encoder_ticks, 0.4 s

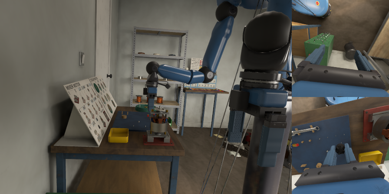R joints -9 8 93 0 -101 9, 478 -152 119, -1 1 -100, 1 100 1, 29. L joints 48 9 106 0 -115 -48, 345 510 201, 0 0 -100, 0 100 0, 94. Torso joints 833. Base. Camera 589 849 350, -8 -98 -16, -100 7 6
1948,2134,3102,2052,904,2155,29,2594,2149,3253,2048,742,1502,94,833,0,0,2048

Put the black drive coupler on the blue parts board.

2014,2139,2959,2046,1048,2094,20,2594,2150,3252,2048,742,1501,94,833,0,0,2048
